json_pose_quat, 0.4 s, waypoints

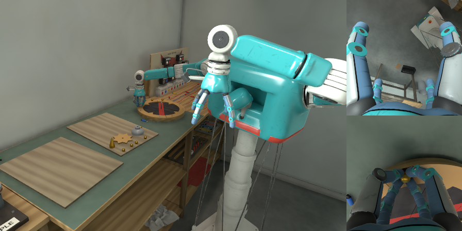R 138 -791 895, 0 -2 -100, -97 23 0, 10, tips 0 -10 122, 13 0 122, 0 13 122, -10 0 122. L 484 124 1242, 0 0 -100, 0 -100 0, 126, tips 0 73 123, 73 0 123, 0 -73 123, -73 0 123. Base. Camera 986 507 1504, -62 -68 -40, -76 65 7
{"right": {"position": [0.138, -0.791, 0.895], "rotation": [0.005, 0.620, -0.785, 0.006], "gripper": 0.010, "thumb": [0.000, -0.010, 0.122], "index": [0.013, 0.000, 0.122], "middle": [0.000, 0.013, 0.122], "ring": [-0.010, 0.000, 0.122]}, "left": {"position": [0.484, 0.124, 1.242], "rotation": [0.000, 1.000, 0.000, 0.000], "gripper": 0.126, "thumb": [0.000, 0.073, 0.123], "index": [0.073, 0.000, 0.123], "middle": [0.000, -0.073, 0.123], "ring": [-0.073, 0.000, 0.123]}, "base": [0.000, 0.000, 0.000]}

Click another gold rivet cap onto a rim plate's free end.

{"right": {"position": [0.138, -0.791, 0.894], "rotation": [0.005, 0.621, -0.784, 0.003], "gripper": 0.019, "thumb": [0.000, -0.015, 0.122], "index": [0.017, 0.000, 0.123], "middle": [0.000, 0.017, 0.122], "ring": [-0.015, 0.000, 0.122]}}
